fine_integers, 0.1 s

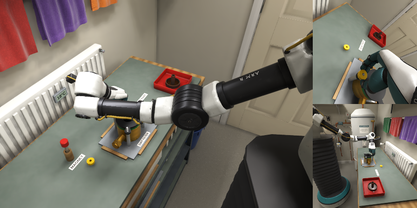R 526 -409 126, 0 0 -100, -47 -89 0, 22, tips 8 29 123, 24 65 125, 6 65 125, -10 43 56, -22 42 51. Base. Camera 336 234 756, 3 -74 -67, -100 -6 2
52648,-40887,12646,30484,-7523,-66,2154,792,2851,12332,2363,6507,12461,633,6503,12457,-1038,4284,5581,-2186,4154,5080,0,0,0

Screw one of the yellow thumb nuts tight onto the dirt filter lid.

52732,-40918,13727,30491,-7549,-46,3357,1193,2051,12332,2363,7207,12461,633,7203,12457,-1038,4184,5981,-2186,4054,5380,15,-3,-1
